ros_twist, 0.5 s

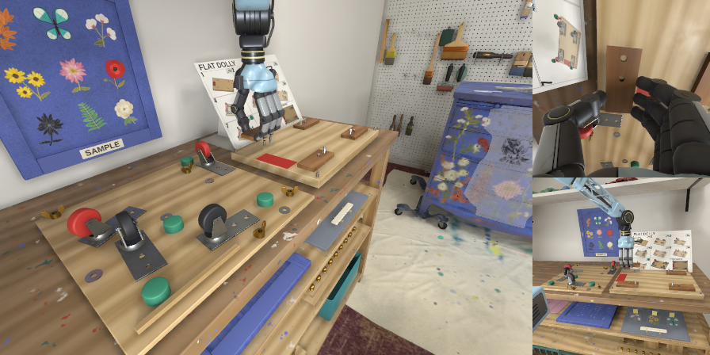R 717 -302 95, 4 -2 -100, -99 15 -4, 44, tips 0 -37 175, 30 32 178, 0 31 178, -30 29 178. Base. Camera 357 304 321, 42 -77 -48, -89 -46 -4

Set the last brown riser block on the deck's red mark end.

twist: {linear: {x: -0.001, y: -0.001, z: -0.003}, angular: {x: 0.00, y: 0.00, z: -0.01}}
gripper: {position: 0.029}
thumb: {thumb_x: 0.000, thumb_y: 0.000, thumb_z: 0.000}
index: {index_x: 0.000, index_y: 0.000, index_z: 0.000}
middle: {middle_x: 0.000, middle_y: 0.000, middle_z: 0.000}
ring: {ring_x: 0.000, ring_y: 0.000, ring_z: 0.000}
cmd_vel: {linear: {x: 0.000, y: 0.000}, angular: {z: 0.000}}
